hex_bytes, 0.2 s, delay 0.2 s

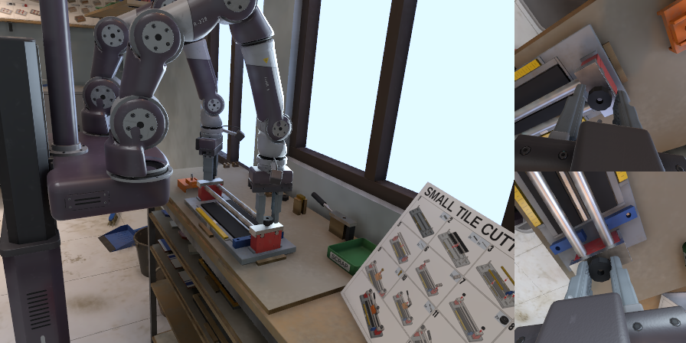R 49 382 840, 0 100 0, 97 0 26, 27. L -124 384 1144, 0 100 0, 17 0 98, 37. Base. Camera 497, 2 30 95, 100 -6 0

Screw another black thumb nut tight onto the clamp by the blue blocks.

800800800800800800D0F7FA80280A8038027F1FEE800800800
